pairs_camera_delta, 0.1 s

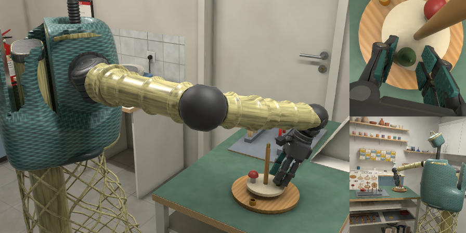R 356 200 1354, -37 86 36, 1 -39 92, 41. Base. Camera 1667, -2 -92 -39

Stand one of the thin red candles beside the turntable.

position x=+12 y=-17 z=-4 rotation rx=+0.0 ry=-0.2 rz=-0.1 | base forward=+0 left=+0 turn_left=+0.0
